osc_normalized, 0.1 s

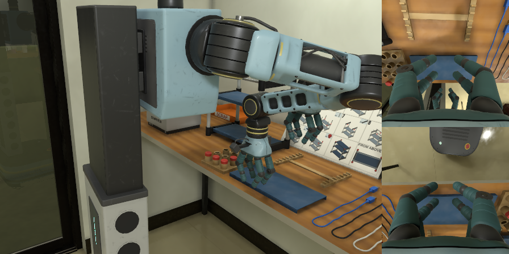R 286 -62 842, 0 0 -100, -11 99 0, 26, tips 19 -21 131, 19 21 131, -19 22 131, -19 -21 131. L 486 -36 933, 0 0 -100, 11 -99 0, 31, tips 19 23 131, 19 -24 131, -19 -23 131, -19 23 131. Base. Camera -300 -786 1297, 44 84 -31, 89 -46 1

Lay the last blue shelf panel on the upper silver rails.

[0.000, 0.000, 0.000, 0.000, 0.000, 0.000, 0.53, 0.000, 0.000, 0.000, 0.000, 0.000, 0.000, 0.000, 0.000, 0.000, 0.000, 0.000, 0.000, -0.002, 0.000, -0.115, 0.000, 0.000, 0.000, 0.45, 0.000, 0.000, 0.000, 0.000, 0.000, 0.000, 0.000, 0.000, 0.000, 0.000, 0.000, 0.000, 0.000, 0.000, 0.000]
